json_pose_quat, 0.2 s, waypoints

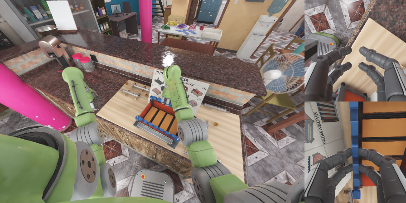R 580 -12 1089, 0 -1 -100, -94 35 0, 5, tips 18 -10 146, 18 11 146, -18 11 145, -18 -10 146. L 444 463 1112, 0 0 -100, 97 24 0, 13, tips 19 15 146, 18 -15 146, -18 -15 147, -18 15 146. Base. Camera 110 15 1670, 62 11 -78, 17 -99 0
{"right": {"position": [0.580, -0.012, 1.089], "rotation": [0.002, 0.570, -0.821, 0.002], "gripper": 0.005, "thumb": [0.018, -0.010, 0.146], "index": [0.018, 0.011, 0.146], "middle": [-0.018, 0.011, 0.145], "ring": [-0.018, -0.010, 0.146]}, "left": {"position": [0.444, 0.463, 1.112], "rotation": [0.000, -0.616, -0.787, -0.001], "gripper": 0.013, "thumb": [0.019, 0.015, 0.146], "index": [0.018, -0.015, 0.146], "middle": [-0.018, -0.015, 0.147], "ring": [-0.018, 0.015, 0.146]}, "base": [0.000, 0.000, 0.000]}

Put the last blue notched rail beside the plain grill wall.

{"right": {"position": [0.580, -0.013, 1.088], "rotation": [0.003, 0.570, -0.821, 0.003], "gripper": 0.000, "thumb": [0.018, 0.015, 0.131], "index": [0.018, -0.026, 0.121], "middle": [-0.018, -0.025, 0.123], "ring": [-0.018, 0.026, 0.123]}, "left": {"position": [0.443, 0.463, 1.112], "rotation": [0.000, -0.616, -0.787, -0.002], "index": [0.018, -0.014, 0.147], "middle": [-0.018, -0.014, 0.147]}}
